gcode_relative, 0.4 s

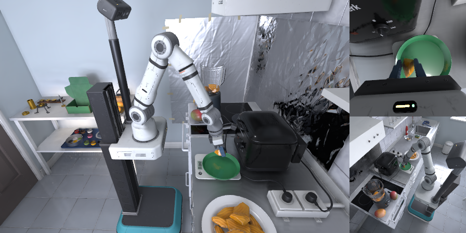R 501 -148 84, 33 -4 -94, -10 -99 1, 33. Base. Camera 331 -857 736, -9 85 -52, 100 7 -5

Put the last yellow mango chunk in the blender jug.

G91 G1 X0.8 Y36.2 Z81.5 A-1.6 B-6.9 C4.5 S32.0
